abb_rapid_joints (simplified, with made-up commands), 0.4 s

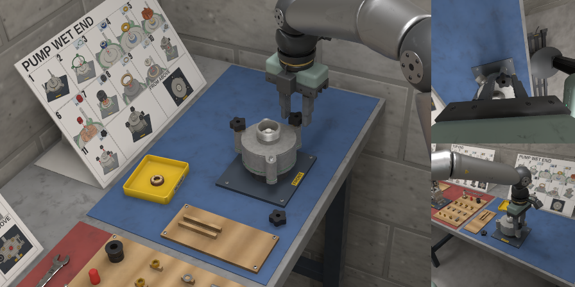R joints 33 22 -3 89 1 69 63, 473 -302 979, 0 0 -100, -99 16 0, 37. Torso joints 405. Camera 71 607 1714, 43 -65 -62, -87 -49 -8
MoveAbsJ [32.9,21.9,-2.7,88.7,1.1,69.2,63.5], v10, fine, tool0;
g_MoveTo 37.4;
Set_torso [405.2];

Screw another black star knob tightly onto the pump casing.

MoveAbsJ [39.1,22.0,5.5,88.7,-2.2,69.2,14.9], v100, fine, tool0;
